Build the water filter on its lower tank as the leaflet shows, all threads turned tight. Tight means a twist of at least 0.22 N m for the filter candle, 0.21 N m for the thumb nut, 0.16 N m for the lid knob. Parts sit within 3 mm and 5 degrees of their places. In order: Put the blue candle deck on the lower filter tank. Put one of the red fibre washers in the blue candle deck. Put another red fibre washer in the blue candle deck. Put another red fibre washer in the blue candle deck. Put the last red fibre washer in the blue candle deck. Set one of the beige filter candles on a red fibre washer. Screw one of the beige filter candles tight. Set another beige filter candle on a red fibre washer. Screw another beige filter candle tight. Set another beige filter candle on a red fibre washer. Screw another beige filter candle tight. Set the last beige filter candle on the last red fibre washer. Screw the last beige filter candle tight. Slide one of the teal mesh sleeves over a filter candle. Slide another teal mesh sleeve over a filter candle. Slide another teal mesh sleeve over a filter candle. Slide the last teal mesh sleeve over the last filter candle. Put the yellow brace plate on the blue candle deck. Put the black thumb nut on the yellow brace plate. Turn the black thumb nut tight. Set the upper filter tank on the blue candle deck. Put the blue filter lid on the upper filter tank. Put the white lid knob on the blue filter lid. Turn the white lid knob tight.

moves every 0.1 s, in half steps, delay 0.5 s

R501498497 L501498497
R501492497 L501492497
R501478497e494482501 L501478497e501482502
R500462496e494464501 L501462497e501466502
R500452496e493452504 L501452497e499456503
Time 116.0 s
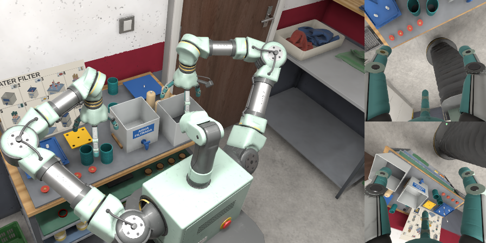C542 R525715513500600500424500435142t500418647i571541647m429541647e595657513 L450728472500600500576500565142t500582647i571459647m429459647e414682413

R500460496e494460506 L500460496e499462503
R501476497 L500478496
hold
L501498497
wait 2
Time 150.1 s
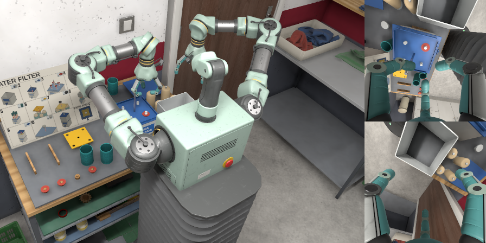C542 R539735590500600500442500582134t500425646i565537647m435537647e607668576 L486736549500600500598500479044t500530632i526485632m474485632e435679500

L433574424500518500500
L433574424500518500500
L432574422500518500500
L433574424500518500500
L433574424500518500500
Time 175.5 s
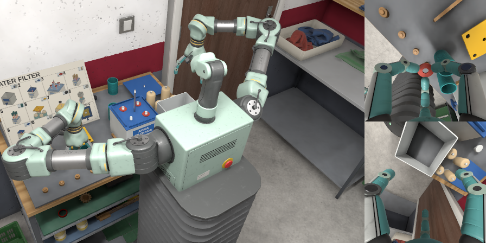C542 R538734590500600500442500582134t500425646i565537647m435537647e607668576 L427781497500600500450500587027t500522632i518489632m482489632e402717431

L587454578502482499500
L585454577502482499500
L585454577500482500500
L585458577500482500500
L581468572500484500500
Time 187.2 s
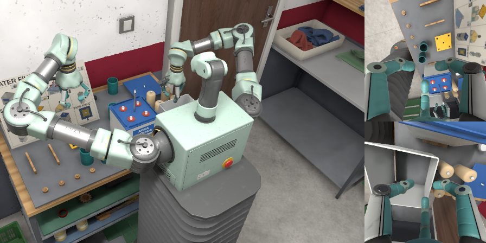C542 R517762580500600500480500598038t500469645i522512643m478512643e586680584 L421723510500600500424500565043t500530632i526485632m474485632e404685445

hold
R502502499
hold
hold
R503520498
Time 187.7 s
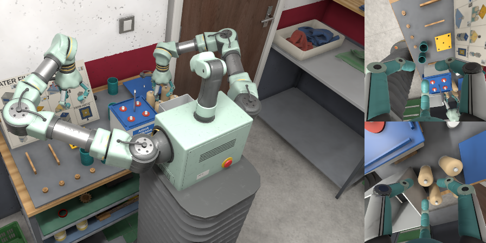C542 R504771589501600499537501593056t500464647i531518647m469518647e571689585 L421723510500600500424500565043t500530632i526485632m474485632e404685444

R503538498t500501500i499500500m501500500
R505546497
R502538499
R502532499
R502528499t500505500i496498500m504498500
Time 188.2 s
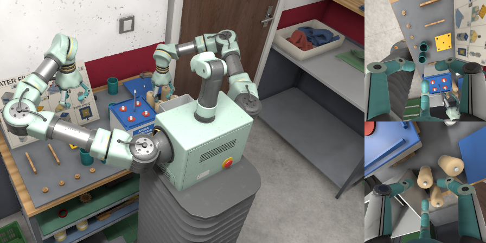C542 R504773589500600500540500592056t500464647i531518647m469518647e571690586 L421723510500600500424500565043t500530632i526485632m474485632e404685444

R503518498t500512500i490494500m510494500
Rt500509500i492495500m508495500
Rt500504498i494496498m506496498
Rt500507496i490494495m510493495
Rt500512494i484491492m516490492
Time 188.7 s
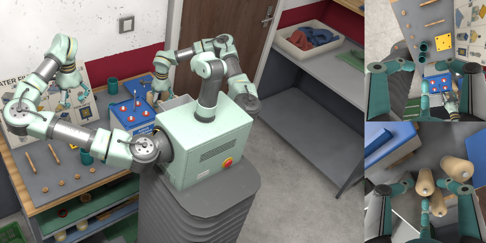C542 R504782589500600499540500592055t500465647i531518647m469518647e569696586 L421723510500600500424500565043t500530632i526485632m474485632e404685444

R502492499t500513495
R502466499i486493494
R502432499t500512496
R502396499
R502376496
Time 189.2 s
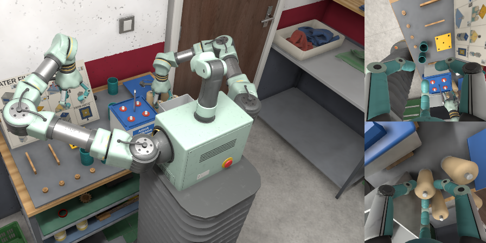C542 R504784589500600500540500592042t500471646i525514646m475515646e569697586 L421723510500600500424500565043t500530632i526485632m474485632e404685444

R501366497
R499368494500502500500
R483372484500508500500
R469380472500514500500
R444400454500524500500
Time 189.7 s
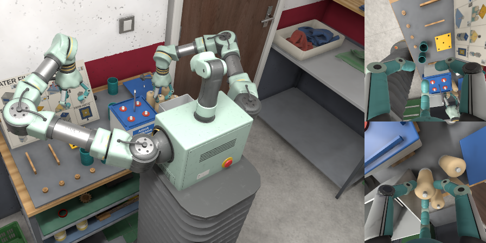C542 R504772590500600500539500592040t500472646i524514646m475514646e571692586 L421723510500600500424500565043t500530632i526485632m474485632e404685444

R428422439500532500500
R410448426500538500500
R405466422500542500500
R402476419500542500500
R402478419500542500500
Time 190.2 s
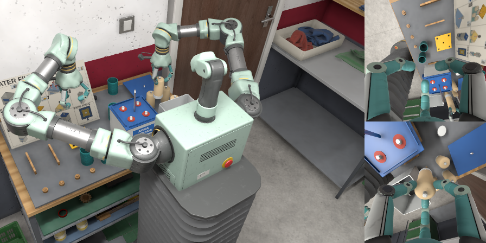C542 R500744587500600500545500589040t500472646i524514646m475514646e571675582 L421723510500600500424500565043t500530632i526485632m474485632e404685444

R404484420500542500500
R412492425500540500500
R435516444500530500500
R460536466501518502500
R486534488
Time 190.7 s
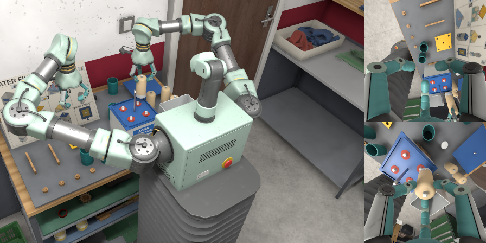C542 R479734570500600500569500572040t500472646i524514646m475514646e552668575 L421723510500600500424500565043t500530632i526485632m474485632e404685445

R501518497499502503500
R504500500
hold
hold
Rm515490493
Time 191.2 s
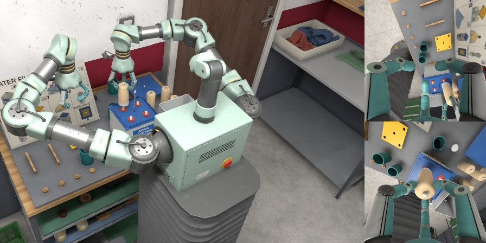C542 R463737557501600500585499553040t500472646i524514646m475514646e533670566 L421723509501600500424500565043t500530632i526485632m474485632e404685445

hold
R505496501
hold
hold
hold
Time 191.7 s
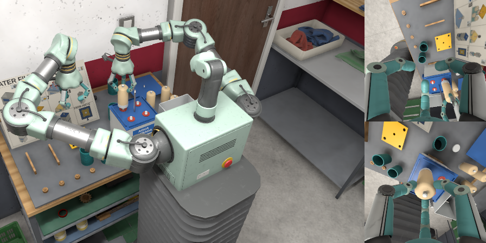C542 R463739557500600500585500553040t500472646i524514646m475514646e533672566 L421723510500600500424500565043t500530632i526485632m474485632e404685445

hold
R503500498
R503506498
R505510497
R505510497
R503510498
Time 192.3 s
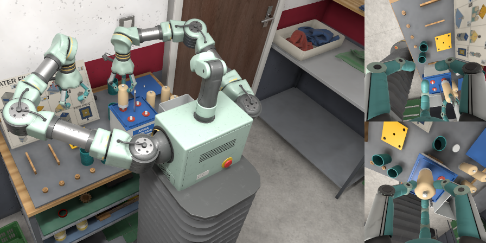C542 R463739557500600500585500553040t500472646i524514646m475514646e533672566 L421723510500600500424500565043t500530632i526485632m474485632e404685445

R503510498
hold
hold
R504496500
hold
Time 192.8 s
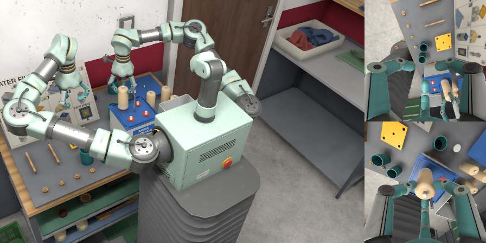C542 R463741557500600500585500553040t500472646i524514646m475514646e533673567 L421723510500600500424500565043t500530632i526485632m474485632e404685445

hold
R504500500
R503504501500504500500
R503504501500528500500
R502500499500554500500
R503496498500582500500
R505496497500598500500m514489493
R505496497500608500500
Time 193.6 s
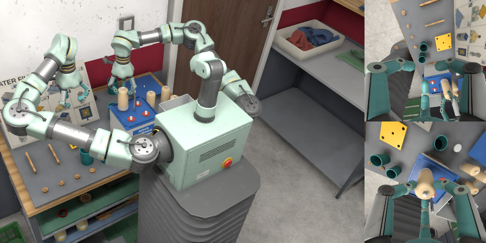C542 R463742557500600500585500553040t500472646i524514646m475514646e533674567 L421723510500600500424500565043t500530632i526485632m474485632e404685445

R505496497500612500500
R505496497500612500500
R503496498500606500500
R503496498500592500500
R503498498500574500500t500509497i489495496m511492495
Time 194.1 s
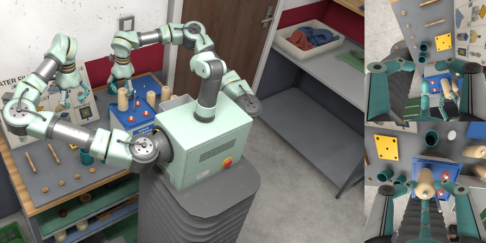C542 R463743557500600500599500512040t500472646i524513646m475514646e533675567 L421723510500600500424500565043t500530632i526485632m474485632e404685445

R503498498500546500500t500503499i496498499m504497499
Rt500499500i501500500m499500500
R503498498500506500500t500498500i502501500m498501500
Rt500497500i502502500m497502500
Ri502502500
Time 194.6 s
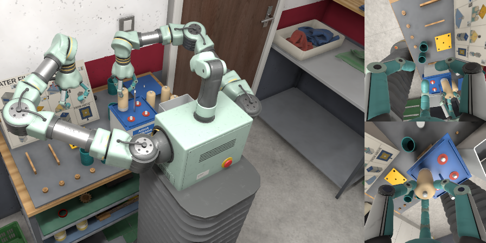C542 R463743557500600500576500435040t500472646i524513646m475514646e533676568 L421723510500600500424500565043t500530632i526485632m474485632e404685445

R504496500500496500500t500498500m498501500
R504492500500470500500i502502500
R504488500500438500500t500498500m499501500
R504486500500406500500m499501500
R504484500500388500500
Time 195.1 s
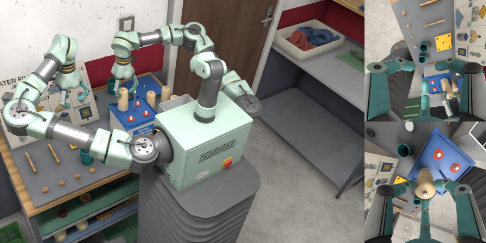C542 R463743557500600500561500421045t500469646i527514646m474515646e533676568 L421723509500600500424500565043t500530632i526485632m474485632e404685445

R503482501500380500500
R502480499500376500500m499500500
R503482498500374500500
R503484498500374500500t500503500i497499500m503498500
R504490500500374500500t500504500i496498500
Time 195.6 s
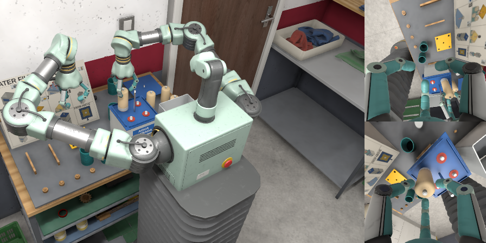C542 R463742557500600500578500437051t500466646i529516646m471516646e533675567 L421723510500600500424500565043t500530632i526485632m474485632e404685445

R504494500499376503500t500504500m504498500
R504498500499376503500t500501500i499500500m501500500
R504498500500374500500t500503499i496498499m505497499
R504498500500374500500t500502500i498499500m502499500
R503496498500374500500t500503499i495497499m505497499
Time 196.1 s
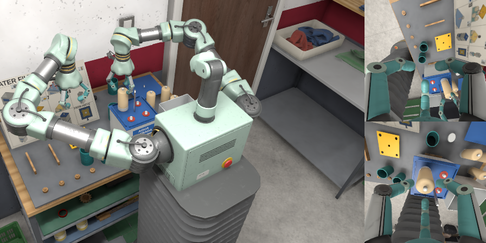C542 R463739557501600500594499535051t500466646i529517646m471517646e533672566 L421723510500600500424500565043t500530632i526485632m474485632e404685445

R503498498500376500500t500501501i500500501m500500501
R503498498500376500500t500503500i496497499m504497499
R504498500500376500500t500500501i502501501m498501501
R503496501500378500500
R503496501501394502500
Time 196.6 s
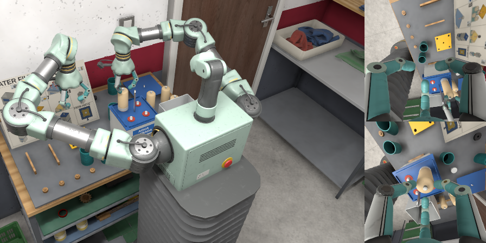C542 R463738557500600500533500595042t500471646i525515646m475514646e533670565 L421723510500600500424500565043t500530632i526485632m474485632e404685445

R502498499500414500500t500504500i497498500m503498500
R503504498500448500500t500505500m504498500
R503508498500476500500t500505500i496498500m504498500
R504512500t500505500i496498500m504498500
R504510500500504500500i496498500m504498500
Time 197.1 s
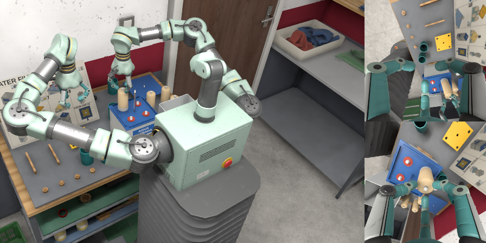C542 R463738557500600500434500575038t500473646i523513646m477513646e533670565 L421723510500600500424500565043t500530632i526485632m474485632e404685445

R504506500500534500500t500503499i497498499m504498499
R503504498500568500500t500505498i493496497m507496497
R503504498500600500500
R504504500500620500500
R504504500498630501500
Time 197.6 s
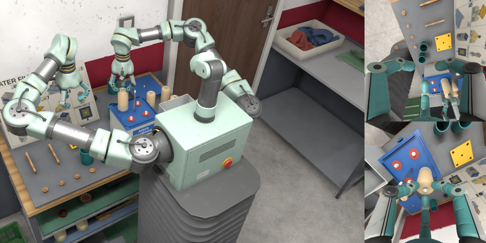C542 R463740557500600500410500543029t500478647i520511647m480511647e533670565 L421723510500600500424500565043t500530632i526485632m474485632e404685445

R505504497498634501500
R505504497497634499500
R503504498499634498500
R503504498499636498500
R503504498500636500500
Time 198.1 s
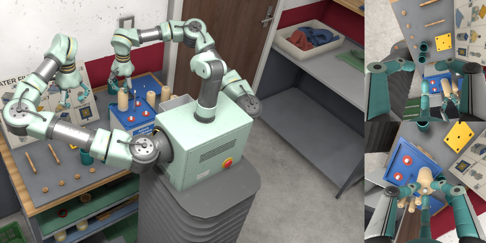C542 R463740557500600501443499582026t500480646i520510646m481511646e533671565 L421723510500600500424500565043t500530632i526485632m474485632e404685445

R503504498500634500500
R503504498500634500500
R503504498498634501500
R503504498498636501500
R504504500500636500500
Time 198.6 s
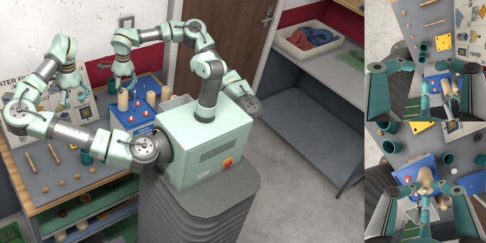C542 R463740557500600500531500595026t500480646i519510646m482511646e533672566 L421723510500600500424500565043t500530632i526485632m474485632e404685445

R504504500500634500500
R503504498500634500500
R504504500500634500500
R504504500500636500500
R504504500500636500500
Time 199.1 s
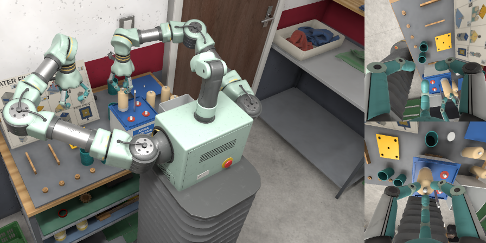C542 R463740557500600500599500512026t500481646i520510646m482511646e533672566 L421723510500600500424500565043t500530632i526485632m474485632e404685445

R504504500500636500500
R504504500500634500500
R504504500500634500500
R504504500500634500500
R504504500500636500500
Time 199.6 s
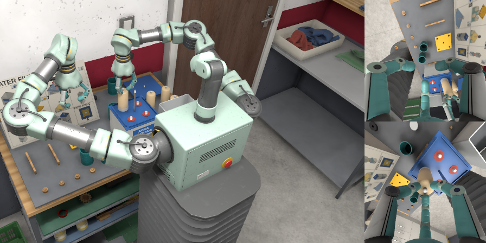C542 R463740557500600500561500421026t500481646i519509646m482511646e533673567 L421723509500600500424500565043t500530632i526485632m474485632e404685445

R504504500500636500500
R504504500500634500500e496522505
R504504500500630500500
R504504500498616501500
R506504499497594499500
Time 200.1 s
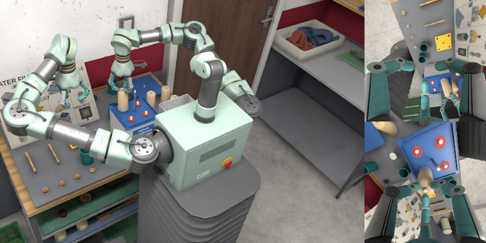C542 R463740557500600500474500404026t500481646i519509646m482511646e533675567 L421723509500600500424500565043t500530632i526485632m474485632e404685445

R506504499499560498500
hold
hold
R504504500500502500500
hold
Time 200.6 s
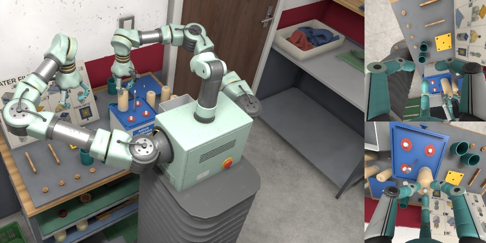C542 R463740557500600501404500472026t500481646i519510646m482511646e533678568 L421723509500600500424500565043t500530632i526485632m474485632e404685445

hold
R503494498
R503488498500496500500t500501499i496499498m503497498
R503488498500468500500t500495500i501502500m498501500
R503492498500434500500t500490502i508505502m492505502
